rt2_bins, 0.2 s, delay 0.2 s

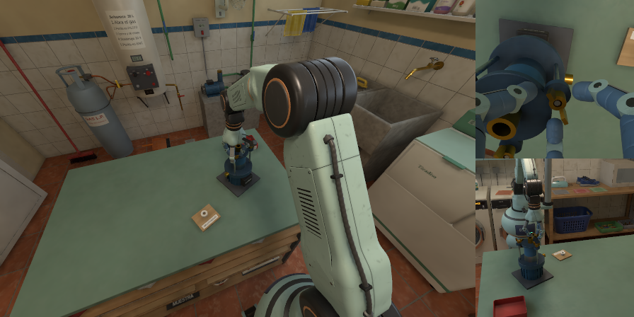R 553 7 1047, 0 0 -100, -2 100 0, 40, tips 0 -28 146, 24 14 146, -24 14 146. Base. Camera 44 182 1573, 66 -25 -71, -35 -94 0

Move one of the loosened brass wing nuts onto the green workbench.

0 128 128 128 128 128 128 202 128 130 128 126 127 128 129 127 128 128 128 128
